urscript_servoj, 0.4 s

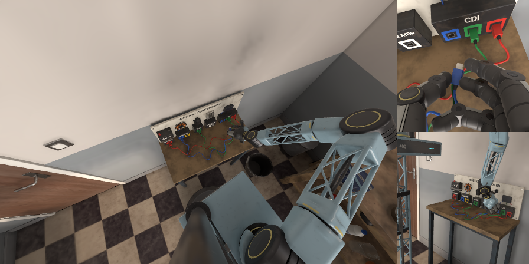R joints -10 80 32 112 -11 -25 46, 462 502 84, 8 62 -78, 92 -34 -18, 11, tips 0 -30 180, 30 11 178, 0 4 170, -30 -25 119. Torso joints 855. Base. Head 56 66. Camera -27 253 1133, 23 34 -91, 83 -56 0
servoj([-0.1719, 1.4029, 0.5612, 1.9530, -0.1957, -0.4384, 0.8049])
rq_move(237)
set_thumb([0.000, -0.030, 0.180])
set_index([0.030, 0.011, 0.178])
set_middle([0.000, 0.004, 0.170])
set_ring([-0.030, -0.025, 0.119])
set_torso([0.855])
set_base([0.000, 0.000, 0.0000])
set_head([0.9822, 1.1535])

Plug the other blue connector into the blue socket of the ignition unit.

servoj([-0.2105, 1.4459, 0.5987, 1.7729, -0.3222, -0.1517, 0.7333])
rq_move(255)
set_thumb([0.000, -0.014, 0.176])
set_middle([0.000, -0.014, 0.159])
set_base([0.000, 0.000, -0.0005])
